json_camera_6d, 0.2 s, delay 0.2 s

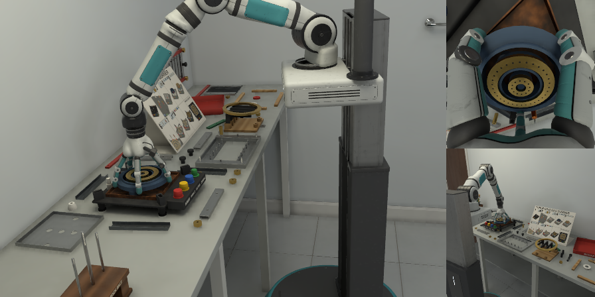R -263 96 1602, 8 92 37, -96 -3 29, 158, tips 0 -91 145, 86 -27 145, 52 73 145, -53 72 146, -85 -27 146. Base. Camera 735, -8 -92 -37
{"arm": {"position": [-0.263, 0.096, 1.602], "rotation": [-0.275, 0.381, -0.882, -0.958, -0.031, 0.285], "gripper": 0.158, "thumb": [0.000, -0.091, 0.145], "index": [0.086, -0.027, 0.145], "middle": [0.052, 0.073, 0.145], "ring": [-0.053, 0.072, 0.146], "little": [-0.085, -0.027, 0.146]}, "base": [0.000, 0.000, 0.000]}

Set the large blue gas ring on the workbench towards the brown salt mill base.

{"arm": {"position": [-0.265, 0.073, 1.592], "rotation": [-0.278, 0.380, -0.882, -0.957, -0.033, 0.287], "gripper": 0.149, "thumb": [0.000, -0.049, 0.150], "index": [0.021, -0.008, 0.145], "middle": [0.014, 0.020, 0.146], "ring": [-0.015, 0.019, 0.146], "little": [-0.020, -0.008, 0.146]}, "base": [0.000, 0.000, 0.000]}
